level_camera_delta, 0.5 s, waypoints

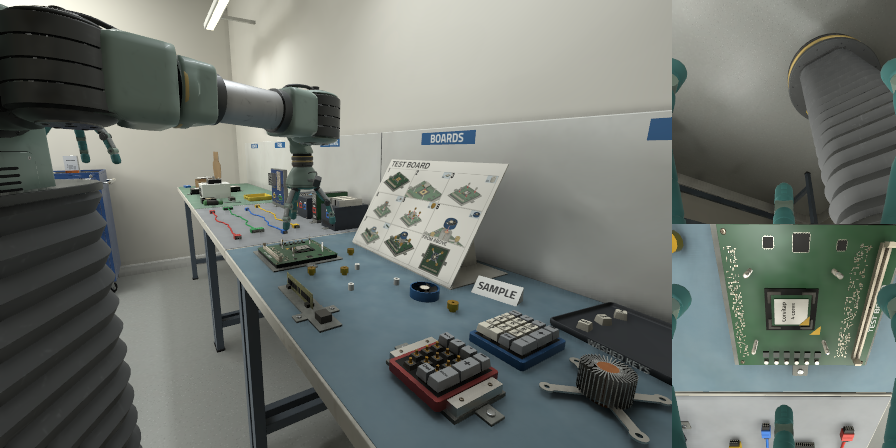R -92 195 914, 0 100 -1, -100 0 1, 142, tips 0 -79 147, 69 40 147, -69 40 147. L -587 17 768, 0 100 0, 100 0 -1, 142, tips 0 82 147, 71 -41 147, -71 -41 147. Base. Camera 300, 0 22 97, 100 1 0

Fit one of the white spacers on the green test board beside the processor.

R549500410500510500462t500516500i481488500m519489500 L500500500 B500500500
